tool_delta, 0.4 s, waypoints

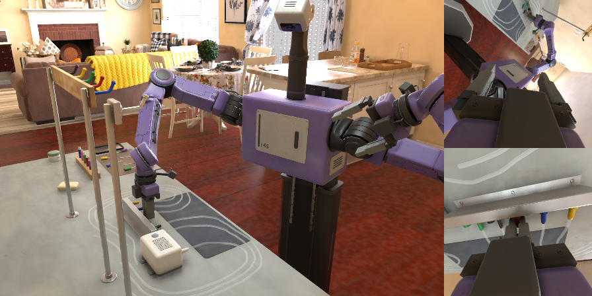R -247 640 1084, 0 100 0, -56 0 83, 9. L 303 271 828, -63 54 56, -59 -80 11, 94. Base. Camera 674, 0 35 94, 100 0 0

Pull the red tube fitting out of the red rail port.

R486500501500500500491 L500500500 B500500500
